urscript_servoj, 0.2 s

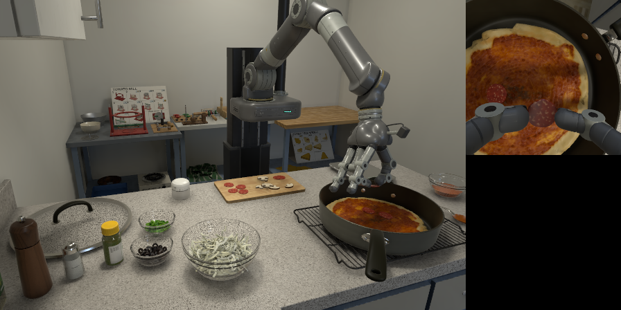R joints -10 46 -9 81 -7 42 70, 787 41 1055, 31 -4 -95, 18 -98 10, 25, tips 0 -27 158, 30 115 164, 0 22 160, -30 113 167. Torso joints 890. Base. Camera 1430 -557 1415, -90 28 -33, 30 95 0
servoj([-0.1832, 0.7991, -0.1548, 1.4123, -0.1193, 0.7279, 1.2255])
rq_move(213)
set_thumb([0.000, -0.027, 0.158])
set_index([0.030, 0.115, 0.164])
set_middle([0.000, 0.022, 0.160])
set_ring([-0.030, 0.113, 0.167])
set_torso([0.890])
set_base([0.000, 0.000, 0.0000])

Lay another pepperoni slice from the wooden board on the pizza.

servoj([-0.1939, 0.9231, -0.1555, 1.1724, -0.1998, 1.0121, 1.1315])
rq_move(219)
set_thumb([0.000, -0.025, 0.157])
set_middle([0.000, 0.019, 0.158])
set_ring([-0.030, 0.119, 0.162])
set_base([0.000, 0.000, 0.0005])
